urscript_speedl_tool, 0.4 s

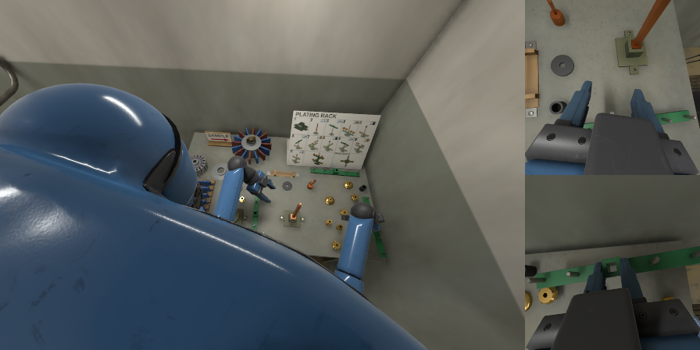R 498 798 188, 63 78 1, 2 0 -100, 26. L 33 767 317, 59 78 -21, -33 -1 -94, 61. Base. Camera 1723, 0 88 48, 100 0 0

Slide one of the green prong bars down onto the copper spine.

speedl(in_tool([0.020, -0.020, -0.202, 0.42, 0.00, -0.51]), a=5) # right
rq_move(214) # right
speedl(in_tool([0.000, 0.000, 0.000, 0.00, 0.00, 0.00]), a=5) # left
rq_move(90) # left
set_base([0.000, 0.000, 0.000])
